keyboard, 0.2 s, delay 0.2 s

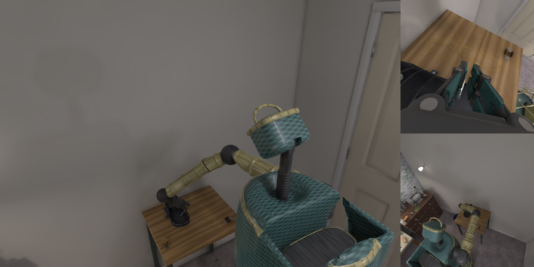R -163 1179 1286, 50 76 42, 64 0 -76, 12. Camera 1313, -2 45 89, 100 5 0

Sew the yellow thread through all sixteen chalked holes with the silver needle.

> f1
